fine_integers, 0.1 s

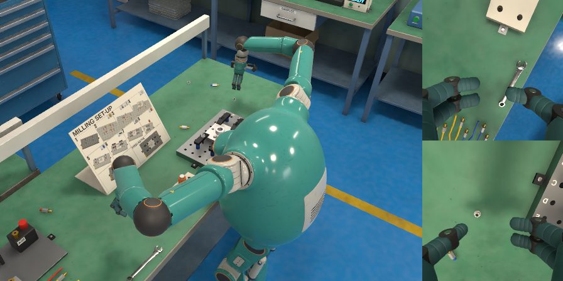R 427 -528 123, 3 1 -100, -32 95 0, 55, tips 0 -43 142, 12 29 131, -12 30 131. L 278 401 158, 0 0 -100, -95 -30 0, 30, tips 0 24 130, 12 -23 131, -12 -23 131. Base. Camera -456 1009 1311, 42 -62 -66, -82 -57 1
42750,-52800,12301,-5046,30700,92,5475,0,-4253,14221,1152,2865,13106,-1151,2998,13128,27816,40110,15812,25323,-18586,-28,3045,0,2441,12991,1151,-2319,13066,-1151,-2308,13055,0,0,0

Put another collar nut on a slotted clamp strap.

45514,-55217,9516,-1483,31073,31,4004,0,-3206,13059,1151,2363,13060,-1151,2400,13023,27821,40110,15801,25321,-18583,-30,3029,0,2434,12993,1151,-2391,13057,-1151,-2342,13120,-1,1,0
